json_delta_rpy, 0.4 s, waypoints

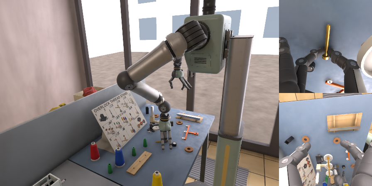R 324 -303 247, 0 0 -100, -100 0 0, 69, tips 0 -44 145, 23 103 129, 0 43 147, -23 100 132. L 251 107 18, 0 0 -100, 54 -84 -1, 3, tips 0 12 145, 23 -90 139, 0 -8 147, -23 -94 137. Base. Camera -169 1039 701, 51 -80 -33, -85 -52 -5

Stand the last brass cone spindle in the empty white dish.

{"right": {"position": {"x": -0.1, "y": 0.1, "z": 0.0}, "thumb": {"thumb_x": 0.0, "thumb_y": 0.4, "thumb_z": 0.0}, "index": {"index_x": 0.0, "index_y": -0.5, "index_z": 0.3}, "ring": {"ring_x": 0.0, "ring_y": 3.2, "ring_z": -3.1}}, "left": {"position": {"x": -0.6, "y": 0.8, "z": 6.5}, "grip": 0.00, "thumb": {"thumb_x": 0.0, "thumb_y": -6.3, "thumb_z": -2.0}, "index": {"index_x": 0.0, "index_y": 1.2, "index_z": 0.5}, "middle": {"middle_x": 0.0, "middle_y": 9.8, "middle_z": -4.0}, "ring": {"ring_x": 0.0, "ring_y": 9.7, "ring_z": 6.3}}}
